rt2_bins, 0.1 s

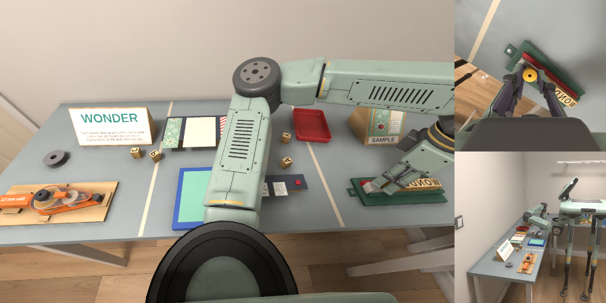R 428 -415 64, 0 0 -100, 62 -78 0, 26. Base. Head -3 52. Camera 231 -4 459, 61 -3 -79, -5 -100 0

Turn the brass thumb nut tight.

0 128 128 128 128 129 83 209 128 128 128 128 128
